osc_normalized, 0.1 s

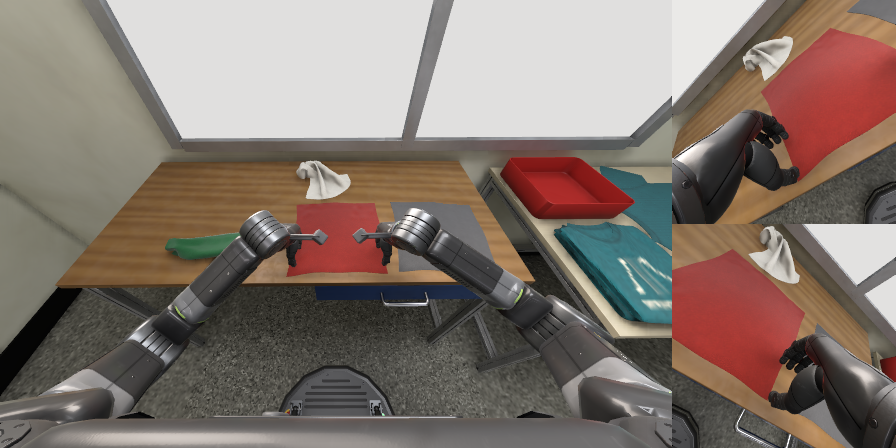R 429 -133 910, -8 -1 -100, 100 5 -8, 45, tips 15 16 125, 21 77 125, 4 75 125, -13 76 122, -28 78 109. L 425 115 909, -8 0 -100, -100 3 8, 47, tips 15 -17 124, 21 -78 125, 4 -79 125, -13 -77 122, -27 -79 109. Base. Head 0 49. Camera 73 -1 1445, 65 0 -76, 0 -100 0

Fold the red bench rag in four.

[-0.037, 0.015, -0.055, 0.000, 0.006, -0.011, 0.17, 0.000, 0.036, -0.006, 0.000, -0.017, 0.000, -0.006, -0.016, 0.000, 0.000, 0.000, 0.000, 0.000, 0.000, 0.000, -0.044, 0.005, -0.057, 0.000, 0.000, 0.000, 0.07, 0.003, 0.016, 0.000, 0.000, -0.015, 0.000, 0.000, -0.015, 0.000, 0.000, 0.000, 0.000, 0.000, 0.000, 0.000, 0.000, 0.000, 0.000, 0.000, 0.000]
